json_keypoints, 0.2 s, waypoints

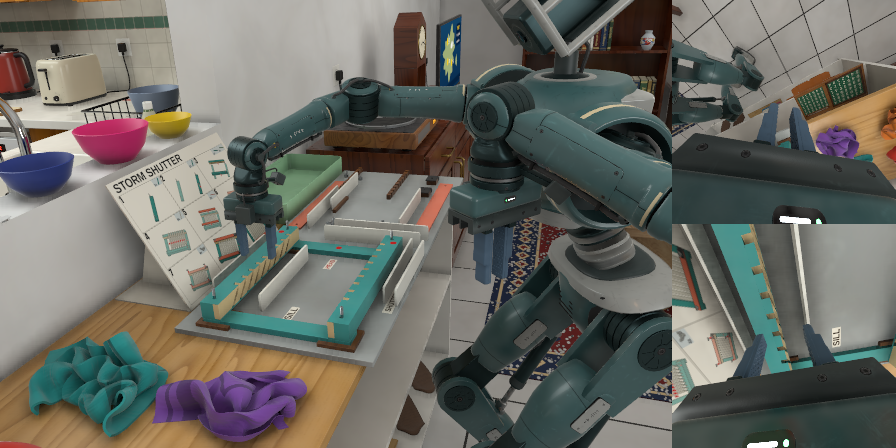R 596 -112 104, 1 0 -100, -91 41 -1, 52. L 256 330 254, 0 0 -100, 91 41 0, 18. Base. Camera 492 990 616, -5 -92 -39, -100 8 -5
{"right": {"points": [594.9, -112.0, 223.5, 628.9, -127.2, 103.9, 563.0, -97.5, 103.2]}, "left": {"points": [256.4, 330.3, 373.9, 273.1, 337.8, 253.8, 238.7, 322.2, 254.0]}, "base": [0.0, 0.0, 0.000]}

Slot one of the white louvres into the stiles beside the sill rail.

{"right": {"points": [568.2, -100.1, 216.8, 585.5, -107.8, 96.9, 552.3, -92.8, 96.7]}, "left": {"points": [256.4, 329.9, 374.0, 273.1, 337.7, 254.0, 238.7, 322.1, 254.1]}}
